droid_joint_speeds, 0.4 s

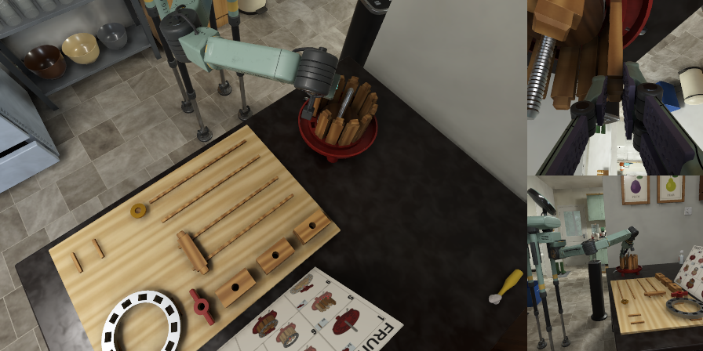R joints 39 97 -77 66 -51 105 93, 765 56 948, -34 49 -80, -82 -57 0, 13. Torso joints 589. Base. Camera 1126 -355 1551, -34 22 -91, 53 85 0

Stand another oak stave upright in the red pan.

[0.01, -0.05, -0.03, 0.04, -0.03, -0.05, -0.02, 1.00, 0.000, 0.000, 0.000, 0.000]
